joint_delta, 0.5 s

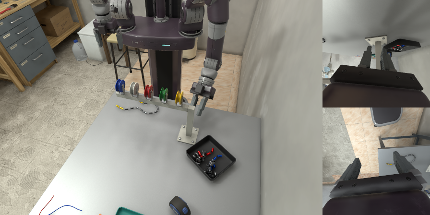R joints -4 -8 10 133 0 44 4, 294 -172 234, 0 0 -100, 0 100 0, 94. L joints 24 37 25 113 -43 -46 -10, 506 271 69, 73 -21 -65, 42 89 18, 28. Torso joints 686. Camera 1099 275 742, -65 -17 -74, -21 98 -4

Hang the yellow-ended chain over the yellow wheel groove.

R500499500501501499499500 L174408542544899706159503
